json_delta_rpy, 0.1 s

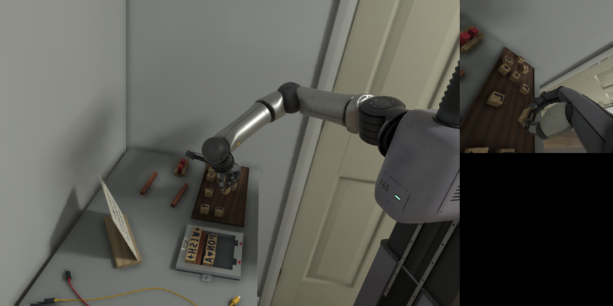R 360 -367 875, -4 -3 -100, -78 -63 5, 21, tips 13 23 104, 20 56 105, 5 57 105, -8 36 47. Base. Camera 681 500 1495, -30 -82 -48, -95 27 14

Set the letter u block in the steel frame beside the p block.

{"arm": {"position": {"x": 5.5, "y": 11.1, "z": -0.8}, "rotation": {"roll": 0.0, "pitch": 0.0, "yaw": -4.2}, "grip": 0.07}}
